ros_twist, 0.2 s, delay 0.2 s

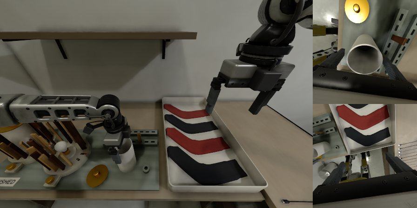R 353 -197 375, 0 0 -100, 0 -100 0, 110. L 376 149 150, 0 0 -100, 100 2 0, 106. Base. Camera 128 2 548, 82 2 -58, 2 -100 0

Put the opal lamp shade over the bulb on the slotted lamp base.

right_twist: {linear: {x: 0.000, y: 0.000, z: 0.000}, angular: {x: 0.00, y: 0.00, z: 0.00}}
right_gripper: {position: 0.110}
left_twist: {linear: {x: -0.001, y: 0.013, z: 0.035}, angular: {x: 0.00, y: 0.00, z: 0.00}}
left_gripper: {position: 0.080}
cmd_vel: {linear: {x: 0.000, y: 0.000}, angular: {z: 0.00}}
